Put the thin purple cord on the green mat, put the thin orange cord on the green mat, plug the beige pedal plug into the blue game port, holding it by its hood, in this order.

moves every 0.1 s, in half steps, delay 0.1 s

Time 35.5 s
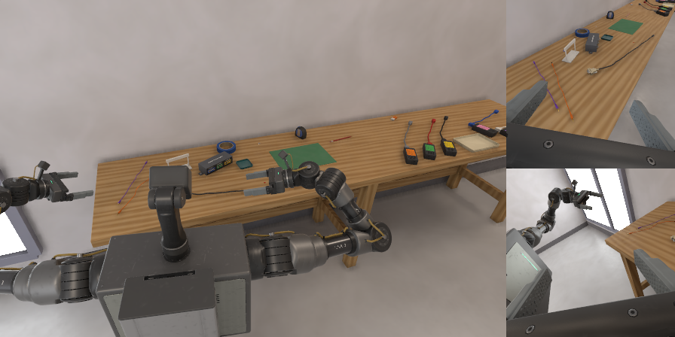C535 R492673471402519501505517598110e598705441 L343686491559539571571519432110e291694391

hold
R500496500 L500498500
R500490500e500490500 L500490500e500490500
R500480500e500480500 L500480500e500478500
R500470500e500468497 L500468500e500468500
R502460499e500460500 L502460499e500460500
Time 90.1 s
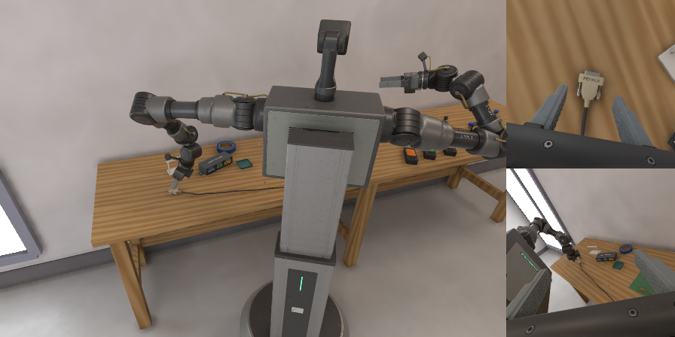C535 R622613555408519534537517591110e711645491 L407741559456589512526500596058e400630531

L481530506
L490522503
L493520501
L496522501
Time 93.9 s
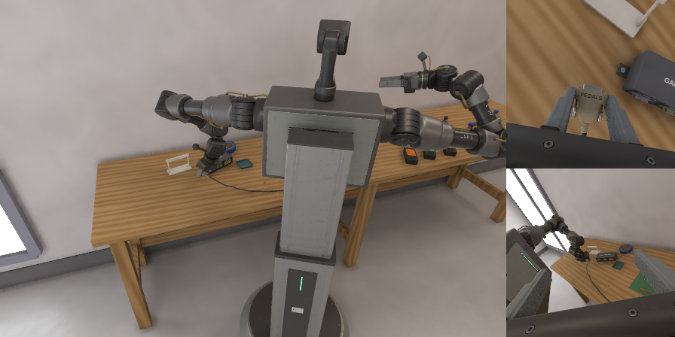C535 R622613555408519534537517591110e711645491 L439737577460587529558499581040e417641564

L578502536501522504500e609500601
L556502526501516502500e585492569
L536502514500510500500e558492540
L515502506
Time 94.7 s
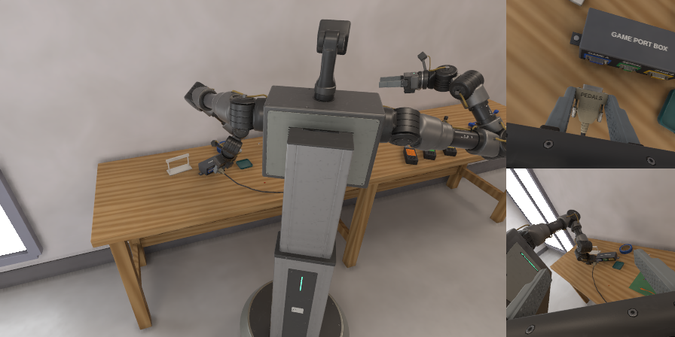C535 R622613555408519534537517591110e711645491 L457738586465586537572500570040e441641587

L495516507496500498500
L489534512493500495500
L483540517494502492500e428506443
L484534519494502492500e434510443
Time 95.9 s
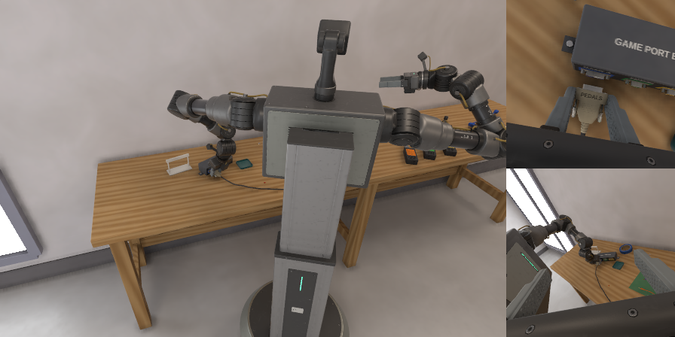C535 R622613555408519534537517591110e711645491 L451748592468589532572501569040e424644572

hold
hold
L500500500
L498500501502502499500
L494502505
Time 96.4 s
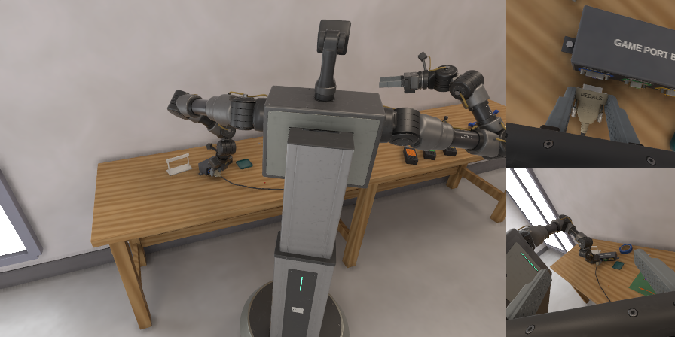C535 R622613555408519534537518591110e711645491 L451748592468589532572501569040e424644572

L492502506502502499500
L492500506
L495500507
L495498507
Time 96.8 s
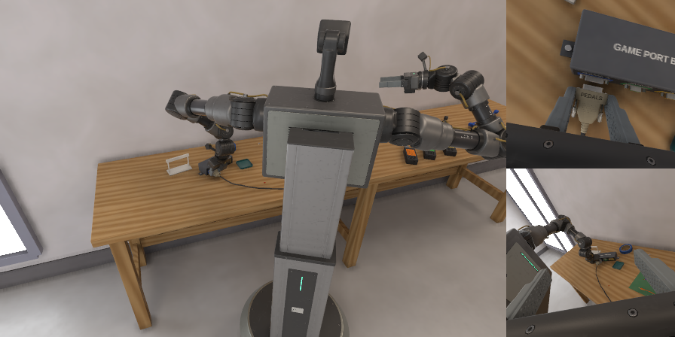C535 R622613555408519534537517591110e711645491 L450748593469589534573500569040e422644570

L494498508
L492498509
L489500512
L487500516
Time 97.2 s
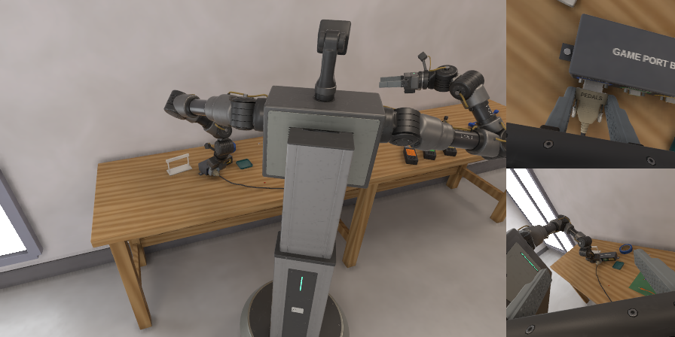C535 R622613555408519534537517591110e711645491 L449748594469589533573500568040e421643569

L486500517
hold
hold
L486500517
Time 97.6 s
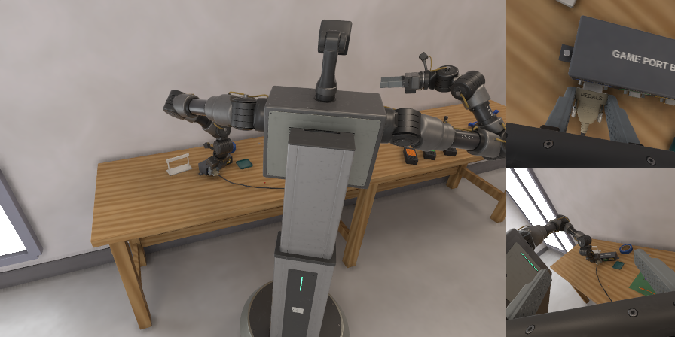C535 R622613555408519534537517591110e711645491 L449748595471590532573500568040e420642568

L483500520
L481500521
L480500522
L483500520
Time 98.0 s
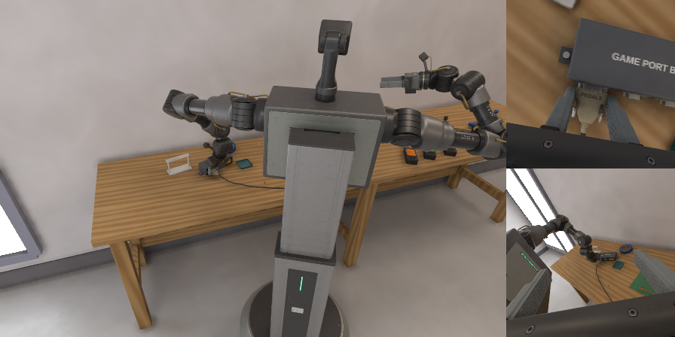C535 R622613555408519534537517591110e711645491 L448748595471590532573500568040e420642568

L484500519
L489500515
L494500508
L500500503
L503500497
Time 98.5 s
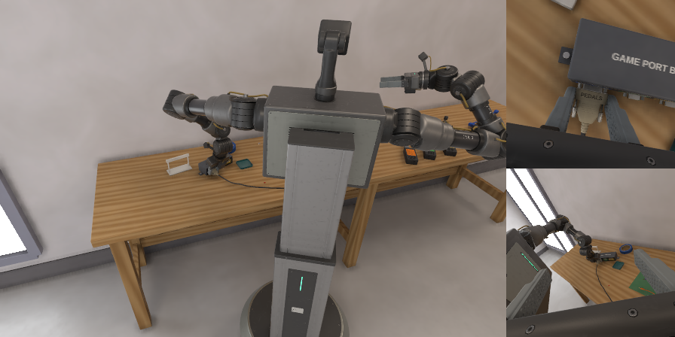C535 R622613555408519534537517591110e711645491 L448748595470590532573500568040e420642568

L505500496
hold
hold
L503500497
L503500500500500500510
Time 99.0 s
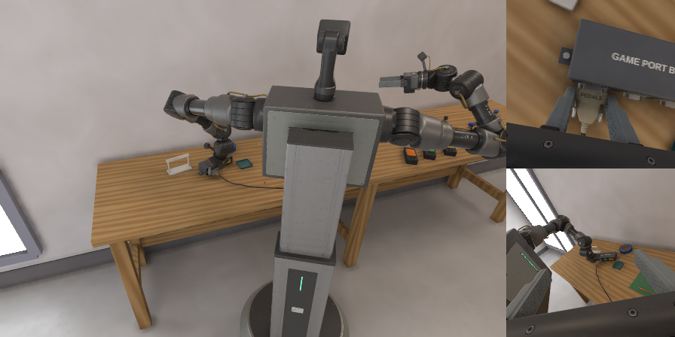C535 R622613555408519534537518591110e712645491 L448748595469589534573500569040e421643569

L501500502
hold
L499500498
L499496498
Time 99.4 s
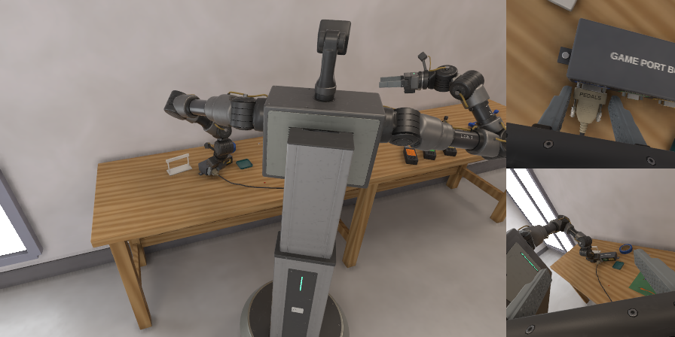C535 R622613555408519534537518591110e711645491 L448748596469589534573499568050e421643569

L500478494
L505458493
R500500500 L509440489499500498500
R502500499 L515432487496500498511e502464512
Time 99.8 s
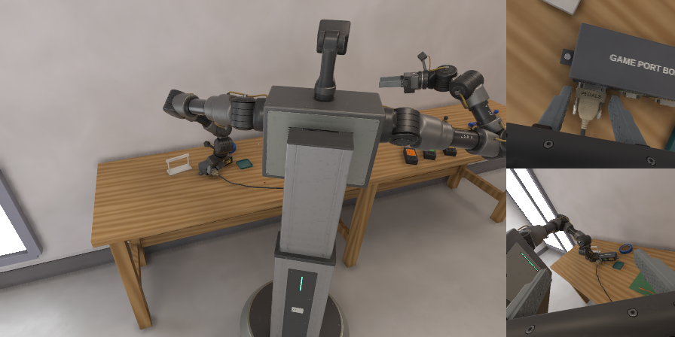C535 R622613555408519534537518591110e711645491 L449744595469589534573499568050e421641569

L519422482493500495500e496454508
L522416476489500491518e493448498
L522418473487498490500e490446498
L519430476488500492505e498444501
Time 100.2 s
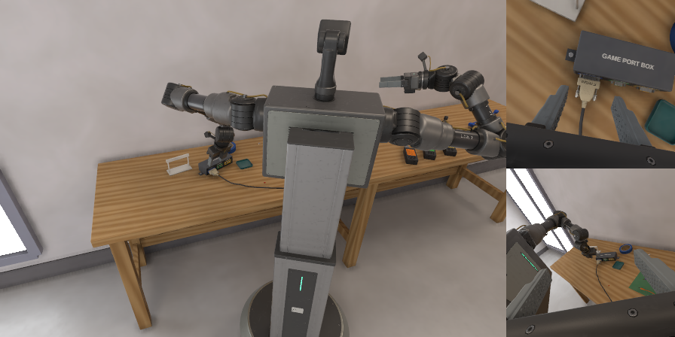C535 R622613555408519534537518591110e711645491 L452729591473591531573499568065e419633569

L514448483490500495500e500454506
L510468487493500495500e498468501
L506484495
hold
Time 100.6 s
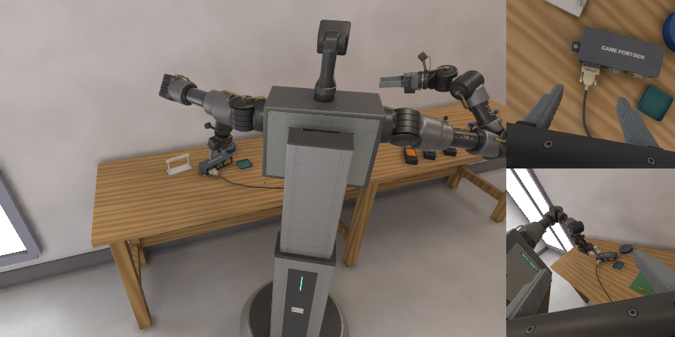C535 R622613555408519534537517591110e712645491 L456718588477594525573500568070e418624569

L500498500
hold
hold
hold
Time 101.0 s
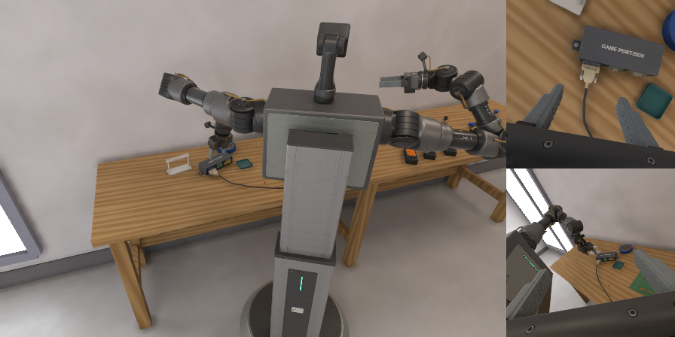C535 R622613555408519534537518591110e712645491 L456717587478594524573500568070e418623569

hold
hold
hold
hold
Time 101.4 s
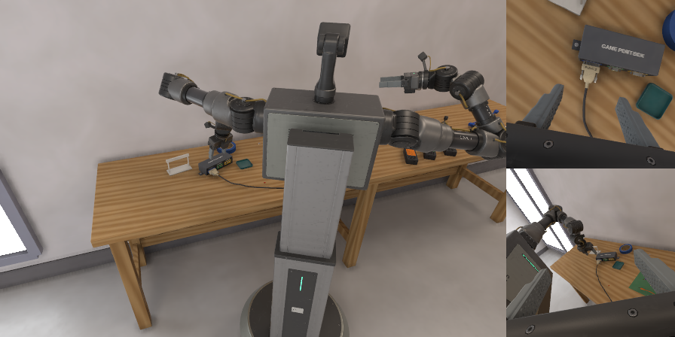C535 R622613555408519534537518591110e712646491 L456717587478594524573500568070e418623569

hold
hold
hold
hold
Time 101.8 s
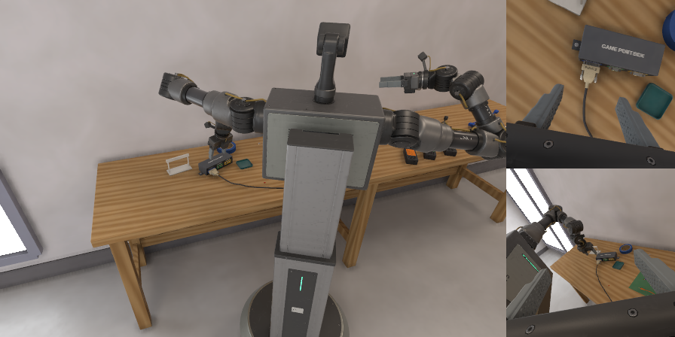C535 R622613555408519534537517591110e712646491 L456717587478594524573500568070e418623569

done
